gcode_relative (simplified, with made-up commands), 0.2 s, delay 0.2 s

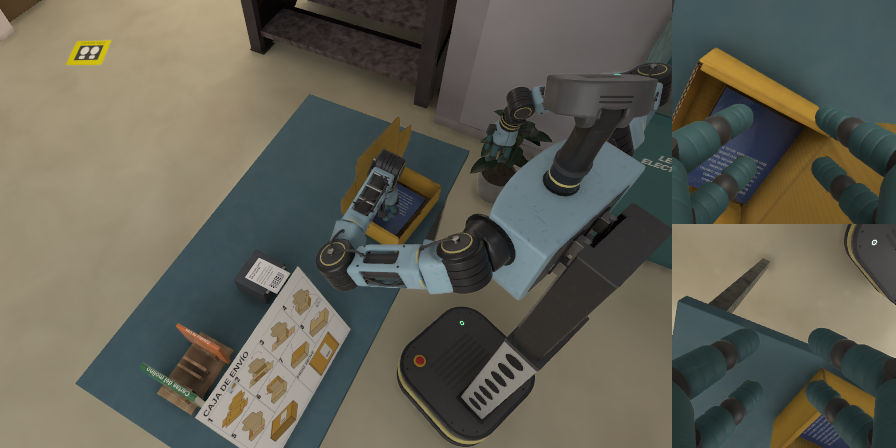R 352 -301 980, 11 0 -99, -70 71 -7, 28, tips 19 -22 131, 19 22 131, -19 22 131, -19 -21 131. L 431 117 969, 10 5 -99, 70 70 11, 35, tips 18 26 131, 19 -26 131, -19 -26 131, -19 26 131. Base. Camera -122 675 2121, 44 -32 -84, -63 -77 -4

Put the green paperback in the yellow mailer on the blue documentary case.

T1 G91 G1 X0.0 Y0.0 Z0.0 A0.0 B0.0 C0.0 S28.1
T2 G91 G1 X5.1 Y41.2 Z5.8 A-0.4 B0.4 C6.8 S37.2
